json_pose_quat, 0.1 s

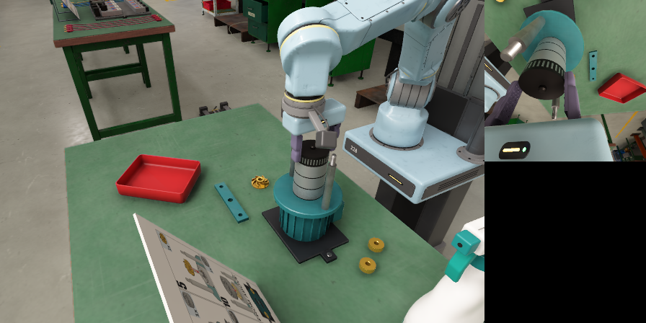R 607 225 1029, -1 0 -100, 100 1 -1, 67. Camera 901 626 1364, -33 -74 -58, -90 43 -2
{"arm": {"position": [0.607, 0.225, 1.029], "rotation": [0.002, -0.703, -0.711, 0.002], "gripper": 0.067}}

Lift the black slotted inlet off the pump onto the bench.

{"arm": {"gripper": 0.027}}
